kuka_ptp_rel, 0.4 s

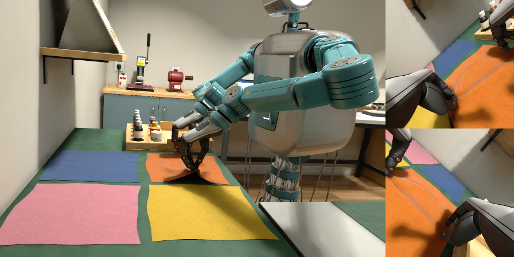R joints 58 6 -80 99 14 -96 85, 453 47 831, 0 4 -100, 100 -6 0, 4, tips 14 33 124, 17 61 126, 6 44 74. L joints 75 63 -95 124 30 -59 76, 462 239 842, 0 -4 -100, -100 6 0, 0, tips 15 -38 124, 20 -46 124, 4 -48 125. Torso joints 287. Base. Camera 669 1006 1131, -24 -94 -22, -97 23 9

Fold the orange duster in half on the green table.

R: PTP_REL {A1 -0.44, A2 0.03, A3 -0.32, A4 -0.61, A5 -0.46, A6 0.76, A7 0.11}
R: GRIP(16.8)
R: SET_thumb({thumb_x 0.5, thumb_y -6.5, thumb_z 0.1})
R: SET_index({index_x -0.6, index_y 6.4, index_z 0.0})
R: SET_middle({middle_x 0.0, middle_y -0.1, middle_z 1.0})
